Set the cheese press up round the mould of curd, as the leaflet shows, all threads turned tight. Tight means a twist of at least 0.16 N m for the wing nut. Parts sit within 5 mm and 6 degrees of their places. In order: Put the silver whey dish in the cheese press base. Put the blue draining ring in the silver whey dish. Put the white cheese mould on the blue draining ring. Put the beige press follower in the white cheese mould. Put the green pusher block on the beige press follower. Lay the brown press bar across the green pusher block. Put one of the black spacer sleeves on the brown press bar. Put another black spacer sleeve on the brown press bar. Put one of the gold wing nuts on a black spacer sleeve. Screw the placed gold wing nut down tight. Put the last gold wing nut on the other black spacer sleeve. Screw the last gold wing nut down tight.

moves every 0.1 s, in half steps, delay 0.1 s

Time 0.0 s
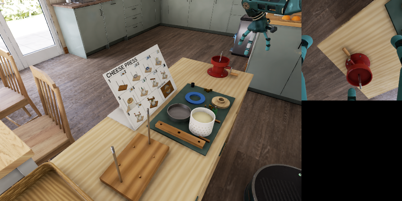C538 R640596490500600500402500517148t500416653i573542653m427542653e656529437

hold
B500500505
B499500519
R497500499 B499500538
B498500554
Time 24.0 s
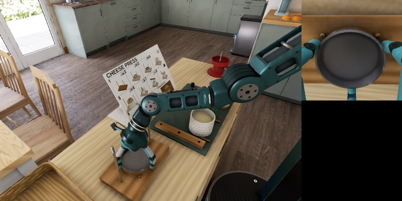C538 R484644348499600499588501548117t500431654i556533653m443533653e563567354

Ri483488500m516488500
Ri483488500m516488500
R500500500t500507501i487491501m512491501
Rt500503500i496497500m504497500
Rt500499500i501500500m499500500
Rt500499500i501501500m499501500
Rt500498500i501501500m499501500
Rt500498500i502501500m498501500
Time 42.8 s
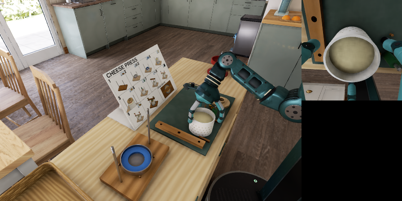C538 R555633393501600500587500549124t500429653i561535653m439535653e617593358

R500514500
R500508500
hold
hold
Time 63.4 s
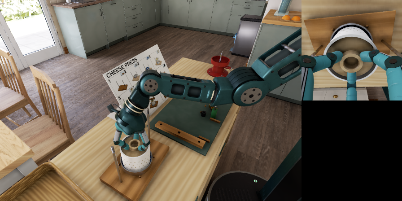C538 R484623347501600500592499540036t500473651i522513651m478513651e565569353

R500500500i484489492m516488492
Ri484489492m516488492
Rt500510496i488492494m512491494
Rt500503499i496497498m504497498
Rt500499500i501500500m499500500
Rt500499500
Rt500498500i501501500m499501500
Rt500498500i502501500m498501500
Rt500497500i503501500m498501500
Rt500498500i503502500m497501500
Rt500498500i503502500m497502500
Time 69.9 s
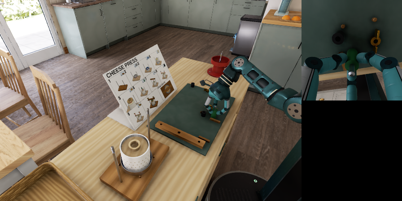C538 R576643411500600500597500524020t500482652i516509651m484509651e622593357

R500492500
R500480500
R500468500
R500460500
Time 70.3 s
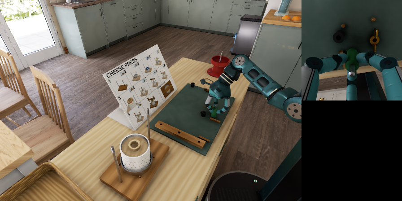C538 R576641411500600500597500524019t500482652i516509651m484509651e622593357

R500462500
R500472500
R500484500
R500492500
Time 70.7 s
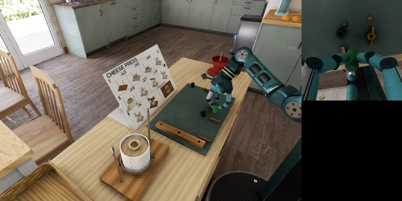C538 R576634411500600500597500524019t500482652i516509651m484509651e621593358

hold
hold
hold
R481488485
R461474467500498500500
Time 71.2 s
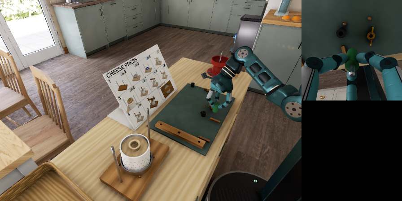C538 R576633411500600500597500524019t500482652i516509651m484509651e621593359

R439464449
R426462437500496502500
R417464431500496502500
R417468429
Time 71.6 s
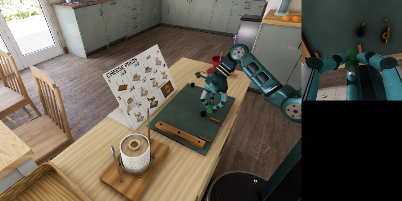C538 R564626402500600500597500526019t500482652i516509651m484509651e619593358

R415468429498496502500
R415468429
R415470429498496502500
R415470429
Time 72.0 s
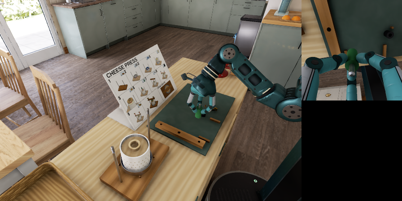C538 R546620387499600500596501528019t500482652i516509651m484509651e613592359

R413470430500496500500
R413470430
R415470429498496502500
R415472429
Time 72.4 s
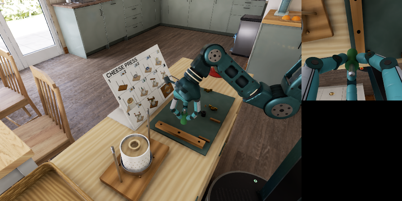C538 R528613372500600500595500530019t500482652i516509651m484509651e599589360

R413472430500496502500
R411474430
R408478435498496502500
R407484443498494502500
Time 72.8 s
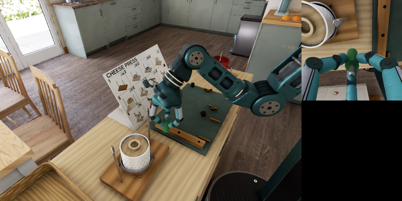C538 R510608357499600500594501533019t500482652i516509651m484509651e584583356

R409494461500492502500
R414506478500492502500
R433514491498492502500
R455516499498494502500
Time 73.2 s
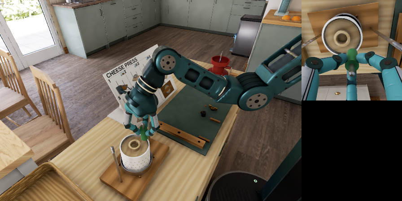C538 R490606348499600500593501538019t500482652i516509651m484509651e569573353

R474514503
R486508503
hold
R498500500500498502500
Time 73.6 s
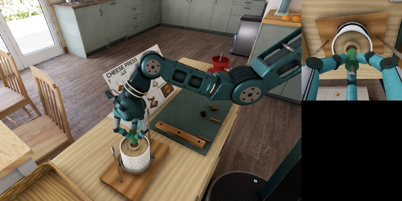C538 R483609347499600499592502540019t500482652i516509651m484509651e564569353

hold
hold
R502506502
R502514500498502498500
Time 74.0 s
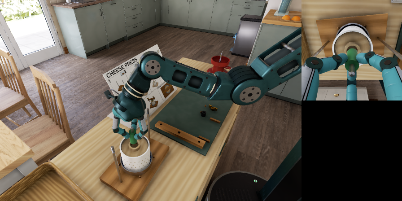C538 R483609347498600499591502541019t500482652i516509651m484509651e564569353

R502518500
R500518500
R502518500
R500518500
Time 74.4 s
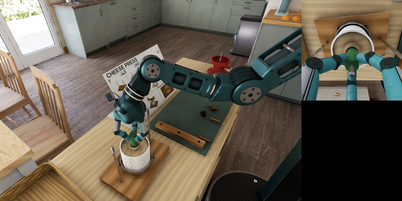C538 R483612347498600498592502540019t500482652i516509651m484509651e565569353

R500516500m516492492
R500512500m516492492
R500506500m516492492
Rm516493492
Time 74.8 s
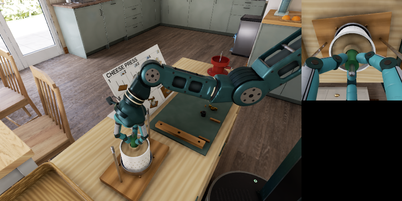C538 R483616347498600498592502540019t500482652i516509651m484509652e565570353

Rm516493492
Rm516493492
Rt500509495i488494494m512494494
Rt500503498i496498498m504498498
Rt500499500i501500500m499500500
Rt500499500
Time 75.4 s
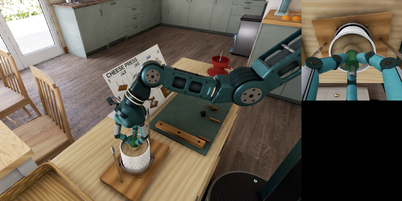C538 R483616347498600498592502540020t500482652i516509652m484509652e566570353

Rt500498500i501501500m499501500
Rt500498500i502501500m498501500
Rt500495500i505503500m495503500
Rt500495500
hold
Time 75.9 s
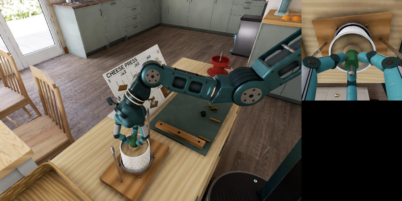C538 R483616347498600498592502540028t500478652i519511652m481511652e566570353

hold
hold
hold
R502476500t500493500i505503500m494503500
R500452500t500488501i510506501m489506501
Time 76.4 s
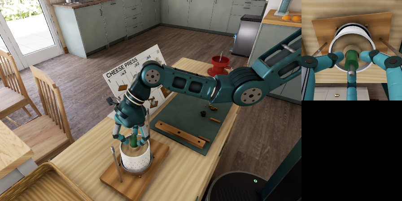C538 R483616347498600498592502540035t500474652i523513652m478513652e566570353

R499438504t500484500i514508500m486508500
R502442510t500487500i512507500m488507500
R503456526500502500500t500492500
R506478542502504500500
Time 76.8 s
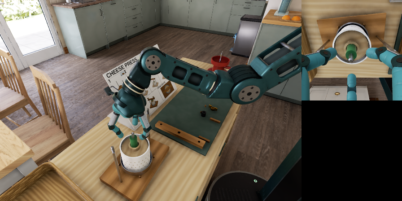C538 R484605348498600498592502540066t500458652i535520652m465520652e564568354

R514504562502508498500
R526524578500514498500
R544540579500524498500
R559546572500530500500
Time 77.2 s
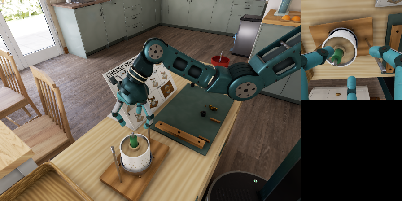C538 R487605360499600499594501534073t500455652i539522652m461522652e566569359

R568552564502532500500
R572554557502530500500
R576558546502528500500
R580560535500524498500
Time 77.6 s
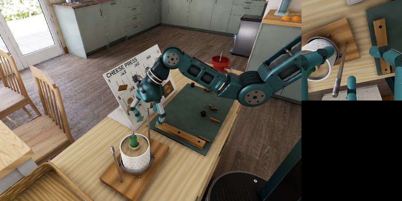C538 R500615374499600500599501513073t500455653i539522652m461522652e579579362

R580564523500518498500
R580566515502514498500
R571564508502512500500
R558556505502510500500
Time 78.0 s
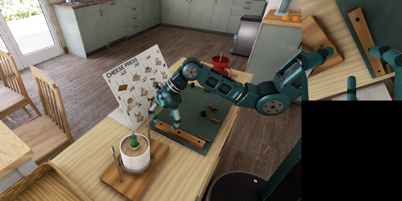C538 R517628380499600500600501498073t500455653i539522652m461522652e596588361

R540542504
R525530503500502498500
R513520502500502498500
R506512501
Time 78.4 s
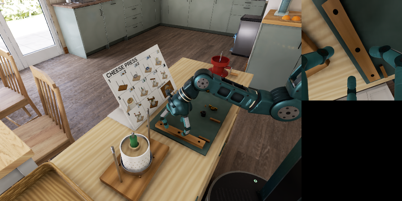C538 R526638381500600500600500494073t500455653i539522652m461522652e606591358

R504506499
hold
hold
hold
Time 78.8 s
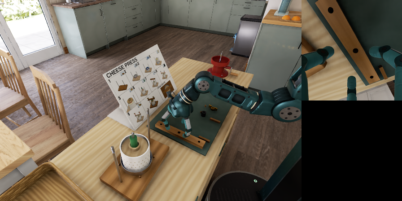C538 R528639381500600500600500493073t500455653i539522652m461522652e607591358

R498522500
R498544500498500502500
R500548500
R500538500
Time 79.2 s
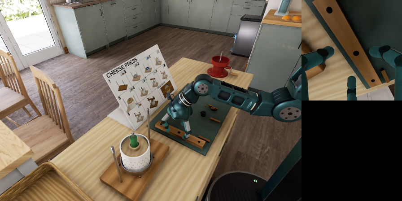C538 R527644381500600500600500493073t500455653i539522652m461522652e607591358

R500524500
R500514500
R500508500
hold
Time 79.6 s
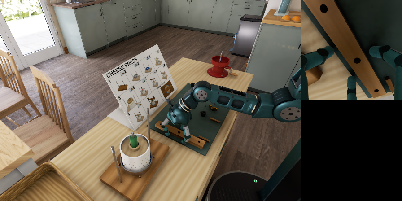C538 R527650381499600499600501493073t500455653i539522652m461522652e607591358

hold
hold
Rt500506500i495497500m505497500
Rt500511500i491495500m510494500
Rt500512500i490494500m510494500
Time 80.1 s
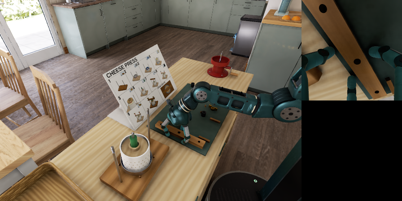C538 R527650381499600500600501493067t500458653i536521652m463521652e607591358

Rt500511500i490494500m510494500
Rt500506498i493496498m506496498
Rt500510496i486492495m513492495
Rt500516493i477487489m521488489
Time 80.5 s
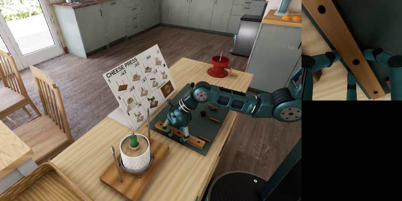C538 R527650381499600500600501493046t500470652i528516652m473515652e607591358

Rt500517493i475486488m522487489
R500490500
R500478500t500510495i474485487m515491492
R500466500t500508496i474485487m513493493
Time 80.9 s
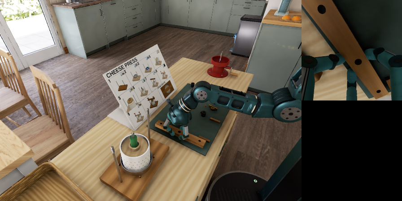C538 R527649381499600500600501493034t500479648i530517652m483510648e608591358

R500460500t500506497i475486488m511494494
R500462500i475486489
R500472500
R500484500
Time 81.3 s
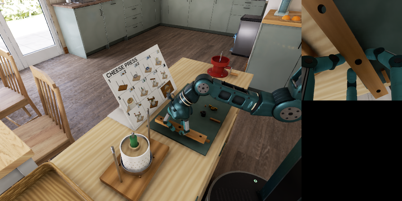C538 R527641381499600500600501493034t500479648i530517652m483510648e607591358

R500492500
hold
hold
hold
R484480501502492498500
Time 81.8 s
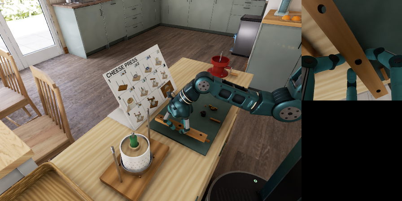C538 R527640381499600500600501493034t500479648i530517652m483510648e607591358

R466460505502480498500
R450448506500472500500
R444448507500466498500
R440446506502464498500
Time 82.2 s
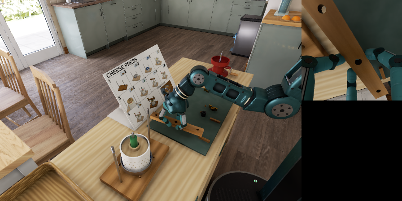C538 R521633382500600500600500505034t500479648i530517652m483510648e600589361

R442448505502464500500
R445452503500462500500
R447454500500462500500
R451456498500464500500
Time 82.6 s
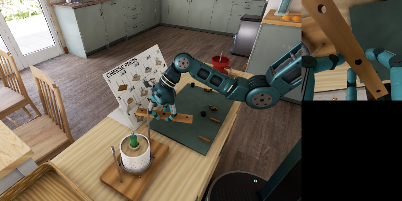C538 R509623383501600501595499531034t500479648i530517652m483510648e585582366

R454460495500464500500
R458462494502464500500
R460462492502464500500
R463462489500464500500
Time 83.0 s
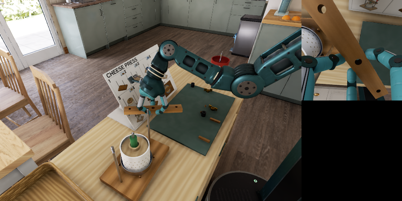C538 R499614382501600502583498556034t500479648i530517652m483510648e573574370

R463462487500462500500
R464464485502462500500
R464464485502464500500
R466464480500464500500
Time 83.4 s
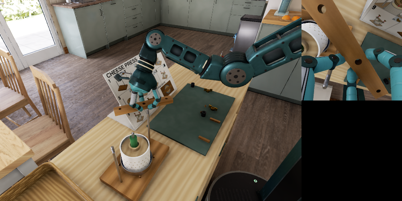C538 R491607379500600503565497576034t500479648i530517652m483510648e563564371

R467464478500464500500
R469466467502464502500
R471468457502464502500
R474472442502462500500
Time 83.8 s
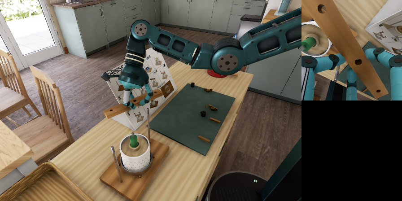C538 R484599374499600504543496590034t500479648i530517652m483510648e555554371

R480474429500462500500
R484480422500466502500
R489484425500472502500
R494490440502478500500
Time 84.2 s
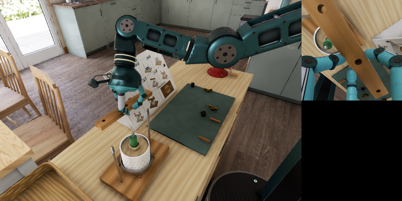C538 R479594360498600505517496598034t500479648i530517652m483510648e548545364

R496494460500486500500
R497498476500492500500
R500498488500496500500
R499498494
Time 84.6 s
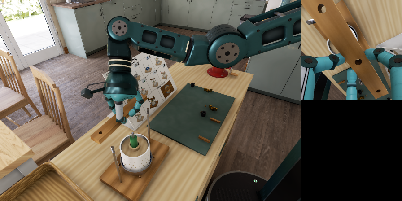C538 R478593351497600505505495600034t500479648i530517652m483510648e546542359

hold
hold
hold
R517500493500498502500
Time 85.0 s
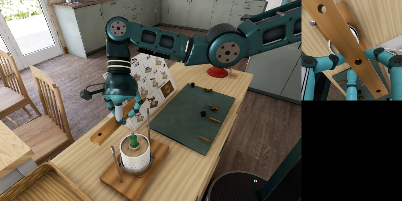C538 R478593350497600505505495600034t500479648i530517652m483510648e546542359

R531500484
R539504480
R531504484
R522510487498500500500
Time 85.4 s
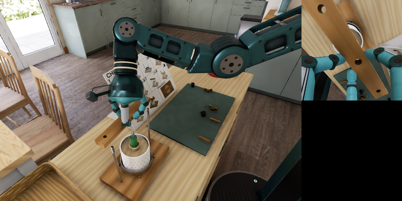C538 R483593347496600505504495600034t500479648i530517652m483510648e550550357

R511514494
R504520497
R500520500
R500524500
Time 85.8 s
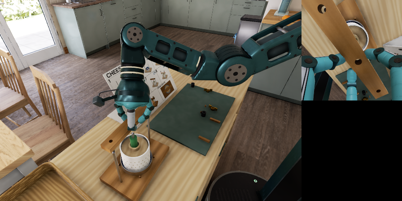C538 R486596346496600504504496600034t500479648i530517652m483510648e553555356

R500528500
R502538500
R500546500
R500546500
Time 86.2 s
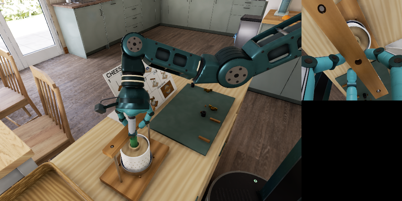C538 R486602345496600504504496600034t500479648i530517652m483510648e554556356

R500538500
R500526500
R500516500
hold
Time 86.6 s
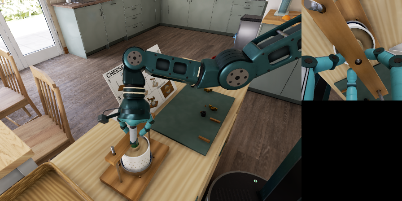C538 R486611345496600504504496600034t500479648i530517652m483510648e555557356

hold
hold
Rt500506498
Rt500499500i482490493m504498498
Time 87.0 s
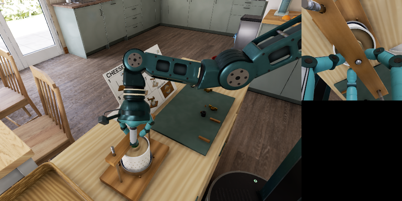C538 R486611346496600505504496600034t500479648i530517652m483510648e555558356

Rt500489503i495497498m492505502
Rt500481504i504503500m483510504
Rt500481503i506504500m481511504
Ri507504501
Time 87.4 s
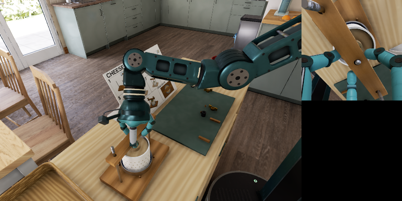C538 R486611346496600504504496600053t500465652i532518652m472516651e555558356

Rt500497501i504502501m495503501
Ri501500500
R500500500t500501500
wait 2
R502478502t500506500i495497500m505497500
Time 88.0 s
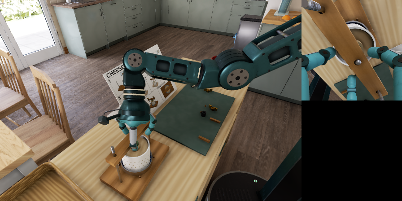C538 R486611345496600504504496600066t500459652i536521652m464521653e555558356

R504454507500504500500t500512500i490494500m510494500
R511442524500512500500t500512500i490494500m511494500
R523442542498522498500t500501500i498499500m502499500
R532450559496530499500t500506498i491495497m509495497
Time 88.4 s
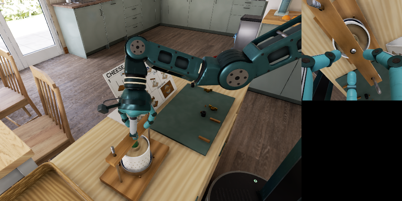C538 R488602349496600505509496599045t500470652i527516653m473516653e556558357

R538458570496534501500t500503500i498499500m503498500
R543470573496536501500t500503499i496498499m505497498
R543478573496538499500t500510497i487493495m513492495
R545488573498538498500t500500501i499500500m501499500
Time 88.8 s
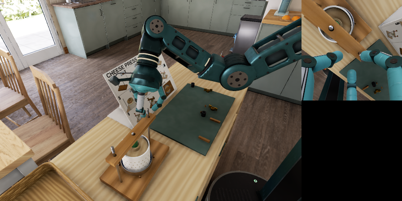C538 R496594363496600502534499594036t500473651i523513651m478513651e561564365

R545494575498538500500t500506498i492495497m508495497
R545504575498538500500t500496502i506503503m494504503
R543514575496536501500
R544522577498536500500
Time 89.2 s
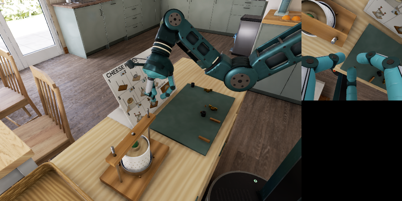C538 R506594379496600501559502581027t500476651i519511651m482510651e569570372

R544526577498538500500
R541528575498538502500
R542530577498536502500
R544530577498536502500
